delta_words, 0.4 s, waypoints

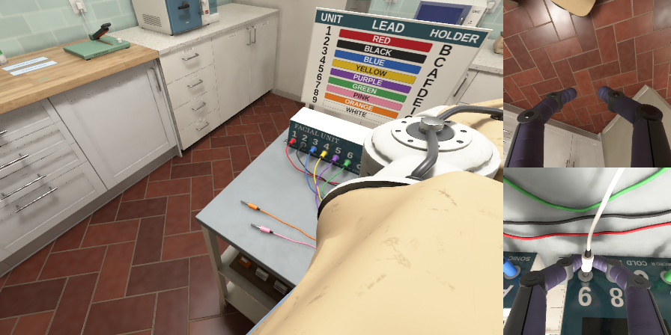R 412 544 491, 26 89 37, -82 0 57, 8, tips 0 -13 145, 0 12 146. L -423 402 -147, -9 100 0, -8 0 -100, 25, tips 0 21 146, 0 -20 147. Base. Head -55 44. Camera 589, 0 70 72, 100 0 0

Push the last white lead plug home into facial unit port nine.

R right 9 away 10 ccw 1 close 8t500523488i500467480 L near 1 tipaway 0i500500500 B500500500 E500500
